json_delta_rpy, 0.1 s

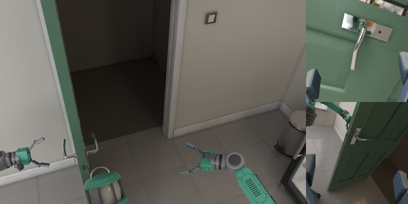R 415 -118 1193, -9 96 -28, 97 15 18, 116. L 300 527 1022, 62 -78 -1, -39 -30 -87, 116. Base. Camera -378 -297 2281, 67 27 -69, 40 -92 2

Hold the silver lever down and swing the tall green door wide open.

{"right": {"position": {"x": -0.3, "y": 0.0, "z": 0.1}}, "left": {"position": {"x": -10.8, "y": 1.6, "z": 0.2}}}
